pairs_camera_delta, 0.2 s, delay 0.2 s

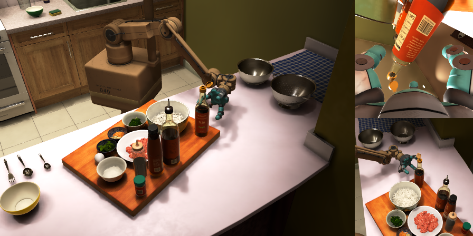R 166 -60 1573, -48 58 -66, 88 28 -39, 112, tips 0 -66 120, 57 33 120, -57 33 120. Camera 1081, -2 -79 -61

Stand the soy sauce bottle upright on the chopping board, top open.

position x=+0 y=+21 z=+16 grip=+1 thumb thumb_x=+0 thumb_y=+0 thumb_z=+0 index index_x=+0 index_y=+0 index_z=+0 middle middle_x=+0 middle_y=+0 middle_z=+0
